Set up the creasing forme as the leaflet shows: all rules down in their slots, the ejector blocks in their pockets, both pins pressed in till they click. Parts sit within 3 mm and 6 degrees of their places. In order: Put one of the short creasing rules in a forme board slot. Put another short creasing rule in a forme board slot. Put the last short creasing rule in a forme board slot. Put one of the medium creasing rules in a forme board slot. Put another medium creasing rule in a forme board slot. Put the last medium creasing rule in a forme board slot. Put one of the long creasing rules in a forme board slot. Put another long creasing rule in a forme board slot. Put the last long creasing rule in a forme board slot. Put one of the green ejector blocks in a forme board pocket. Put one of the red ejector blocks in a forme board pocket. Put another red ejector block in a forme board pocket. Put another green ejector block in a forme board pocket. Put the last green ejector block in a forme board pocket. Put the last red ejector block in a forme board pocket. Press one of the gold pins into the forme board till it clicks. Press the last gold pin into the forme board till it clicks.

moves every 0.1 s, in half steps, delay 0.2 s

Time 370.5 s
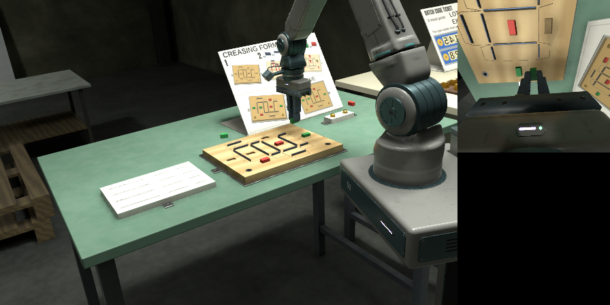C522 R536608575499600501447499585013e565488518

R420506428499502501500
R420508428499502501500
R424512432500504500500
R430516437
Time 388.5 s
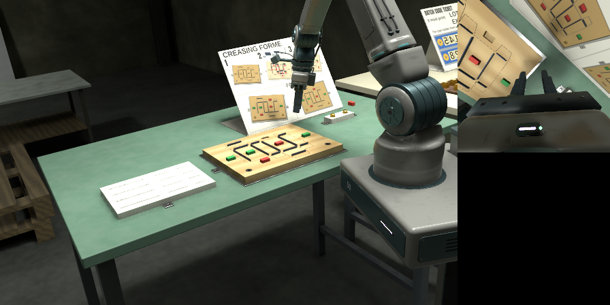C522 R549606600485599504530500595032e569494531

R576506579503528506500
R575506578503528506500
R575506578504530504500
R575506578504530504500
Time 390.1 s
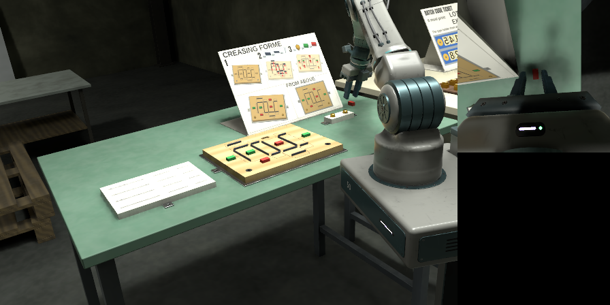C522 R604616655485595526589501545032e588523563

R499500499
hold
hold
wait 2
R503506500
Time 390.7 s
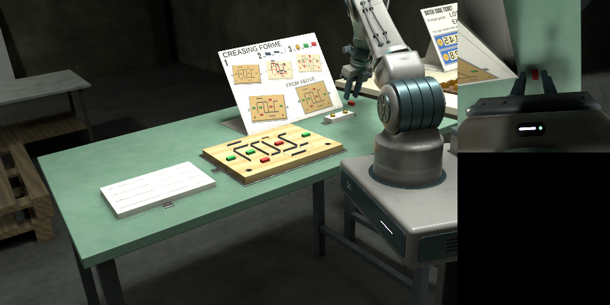C522 R603617655485595527589501545032e588523563

R504512501500498500500
R501518501
R501518501
R500514500
R500508500
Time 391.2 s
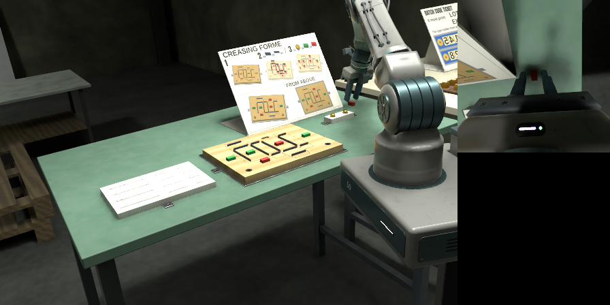C522 R604620655485595526589501546032e589525564

hold
hold
R500500500500500500477
hold
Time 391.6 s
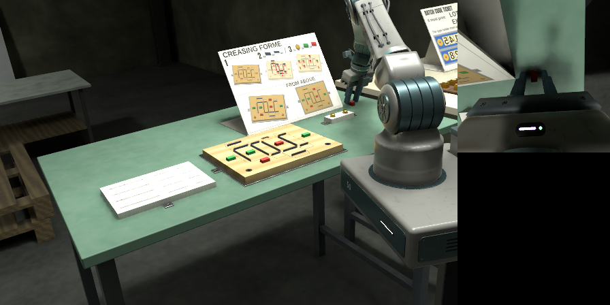C522 R604621655485595526589501546032e589526565

hold
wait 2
R501500499500500500496
R501500499500500500504
hold
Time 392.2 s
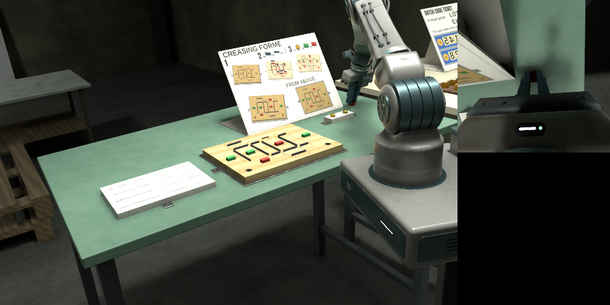C522 R604621655485595526589501546013e589526565

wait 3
R500482500
R497464497500502500500
R481450482500514500500
R461448463499526499500
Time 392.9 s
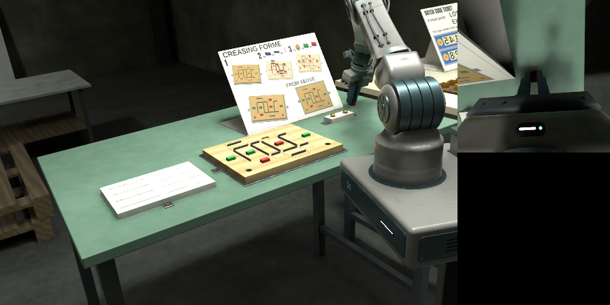C522 R604619655485595526589501546013e589524564

R437454444499534499500
R424464432499538499500
R420474425499538499500e416446432
R418480424499538499500e414456431
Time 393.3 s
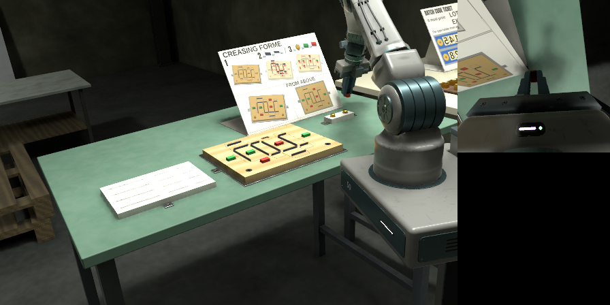C522 R594609646491595529596501527013e576511553

R417486422499538499500
R417490422499538499500
R417492422500538500500
R417494422500538500500
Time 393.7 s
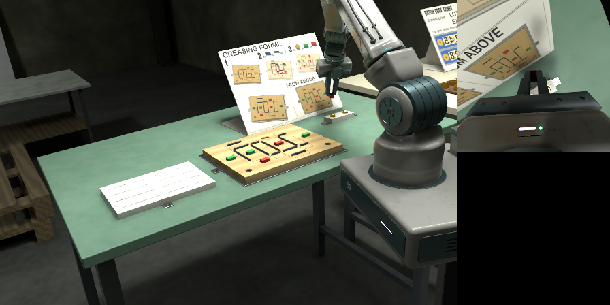C522 R576605630499595530600501499013e559502537

R417496422499538499500
R415498424499538499500
R415502424499538499500
R415504424500538500500
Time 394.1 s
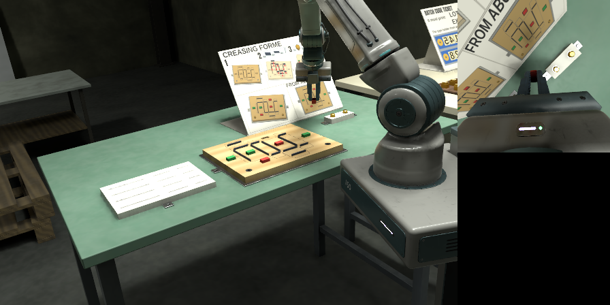C522 R558604613507595529596501471013e543500521

R415506424500538500500
R418506424500538500500e429532420
R418510424499538499500
R417514425499538499500
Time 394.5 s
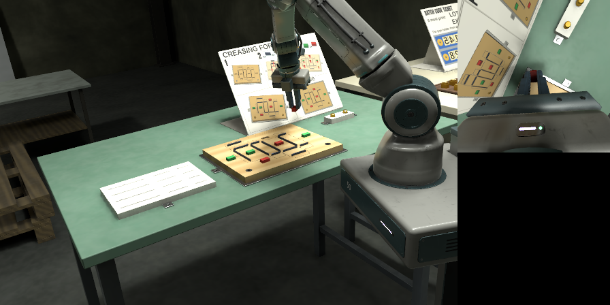C522 R540605597515595526584502446013e528505504

R420520428500538500500
R428526433500538500500
R447530451500538500500
R468530473500536500500
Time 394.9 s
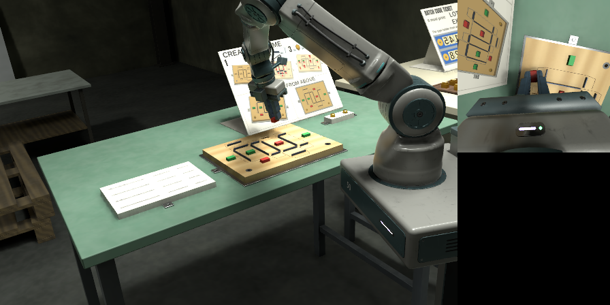C522 R523608581522595521566501425013e516514490

R485522489499522501500
hold
R500502500
hold
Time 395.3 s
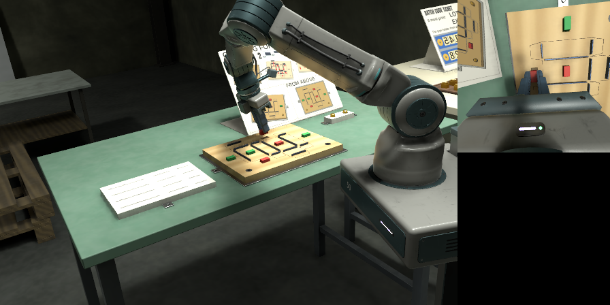C522 R516613576526595515549501413013e512520488

hold
R503500500
hold
R500500500
hold
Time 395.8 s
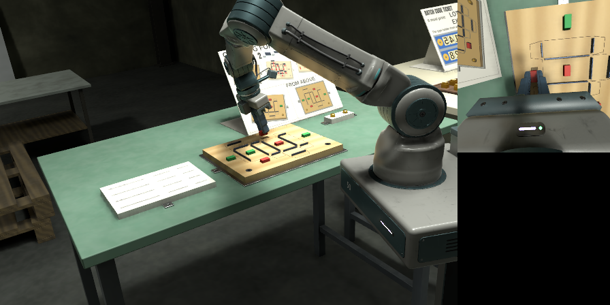C522 R517613576525596515549501413013e512520488

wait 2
R504504501
R507508501
R506510500499500499500
R501510501
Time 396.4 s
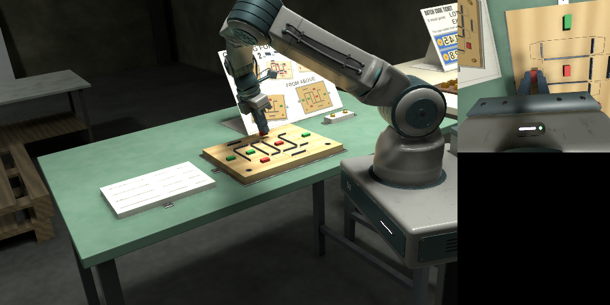C522 R517614576525596515549501413013e512520489

R499508501
R500508500
R501508499
hold
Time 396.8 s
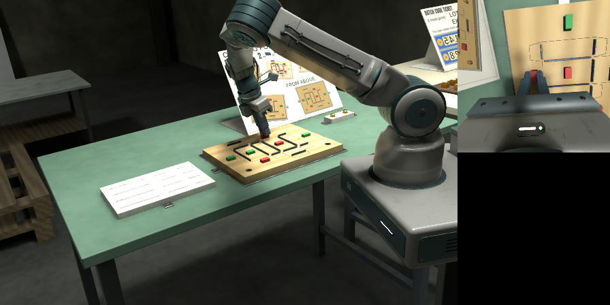C522 R517616576526595515549500413013e511521489

R500502500
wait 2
R500502500
R500504500500500500515
R500504500500500500511
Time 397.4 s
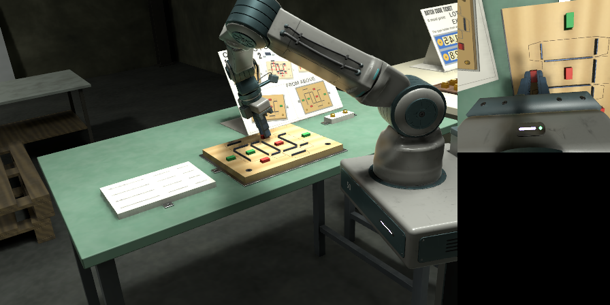C522 R518617576526595515549500413013e511521490

hold
hold
hold
hold
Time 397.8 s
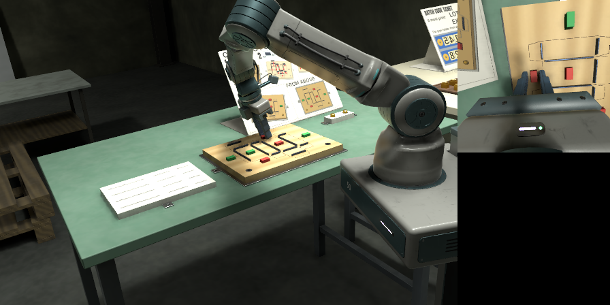C522 R518618576526595515549500413024e511521490

R500484500500500500506
R503468503500496500500
R519462512499482504500
R536466523497470506500
R549474532495464506500
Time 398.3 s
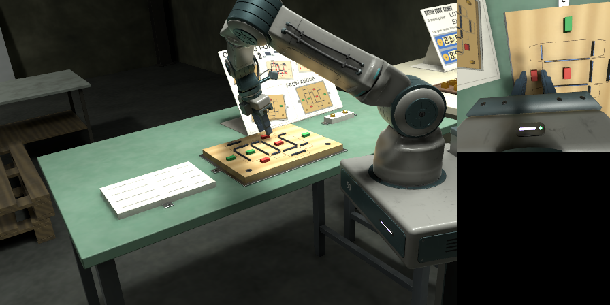C522 R519613577524596516554500416030e514517490

R554482534495462506500
R554488534495462506500
R554490534496462504500
R555492535494462503500
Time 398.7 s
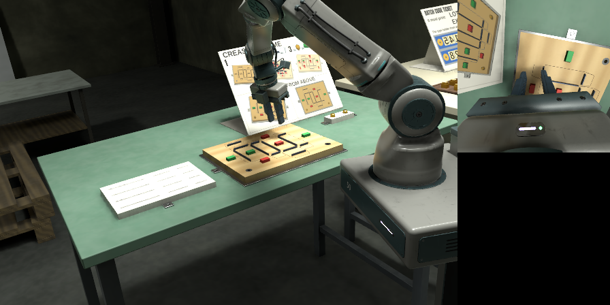C522 R530608584515597518575501434030e525506498

R555494535493462504500
R555494535493462504500
R555496535493462502500
R555498535493462502500
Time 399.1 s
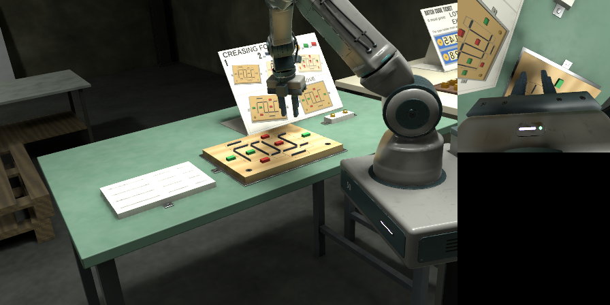C522 R542607591507598517590500457030e537499509

R555500535493462502500e543494551
R556500536493462502500e540498548
R555502535493462502500e540502548
R555502535493462502500
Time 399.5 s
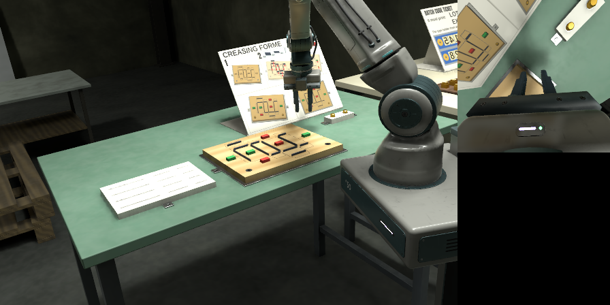C522 R554607599502599513599500484030e546498520

R555504535493462502500
R554506536493462499500
R555510535493462499500
R554512534493462499500
